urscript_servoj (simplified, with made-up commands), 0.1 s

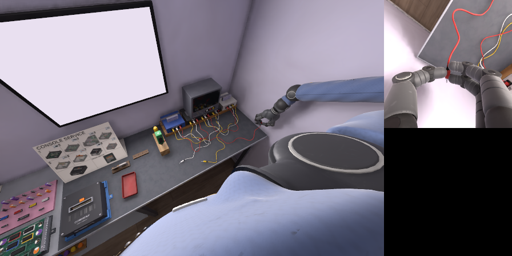R joints 59 99 -96 100 -41 -5 55, 436 -848 137, 21 -6 -98, 81 57 14, 2, tips 0 -14 159, 15 10 160, -15 12 161. Torso joints 938. Base. Head -29 52. Camera 119 -48 927, 54 -29 -79, -48 -88 -1
servoj([1.0336, 1.7362, -1.6789, 1.7489, -0.7160, -0.0907, 0.9622])
rq_move(251)
set_thumb([0.000, -0.014, 0.159])
set_index([0.015, 0.010, 0.160])
set_middle([-0.015, 0.012, 0.161])
set_torso([0.938])
set_base([0.000, 0.000, 0.0000])
set_head([-0.4992, 0.9014])

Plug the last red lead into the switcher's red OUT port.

servoj([1.0973, 1.8473, -1.7306, 1.8340, -0.6555, -0.0769, 1.0362])
rq_move(255)
set_thumb([0.000, 0.003, 0.147])
set_index([0.015, -0.004, 0.152])
set_middle([-0.015, -0.004, 0.152])
set_torso([0.939])
set_base([0.000, 0.000, 0.0001])
set_head([-0.5015, 0.8999])
